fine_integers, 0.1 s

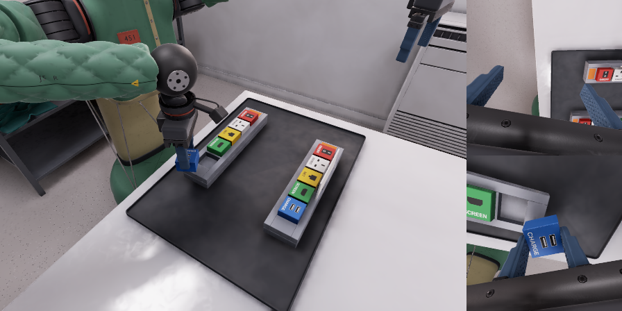R 637 -187 99, 0 0 -100, 66 -75 0, 44. L 868 314 268, 0 0 -100, 0 -100 0, 110. Camera 1040 -421 538, -52 49 -70, 69 72 -1
63749,-18717,9924,-29363,-11151,8,4352,86782,31391,26767,-31401,-4,40,11000

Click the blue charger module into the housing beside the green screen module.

63598,-16507,9969,-26687,-16563,29,3373,86791,31381,26802,-31401,-5,19,11000
